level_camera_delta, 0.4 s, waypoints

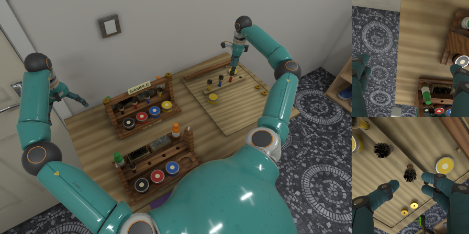R 290 791 942, 1 100 0, 25 0 97, 36, tips 0 -27 146, 12 26 147, -12 26 146. L -428 699 571, 1 100 0, 82 0 58, 126, tips 0 75 145, 12 -74 147, -12 -74 147. Base. Camera 924, -1 79 61, 100 1 0

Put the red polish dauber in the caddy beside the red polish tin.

R500546500500500500501t500500500i500501500m500500500
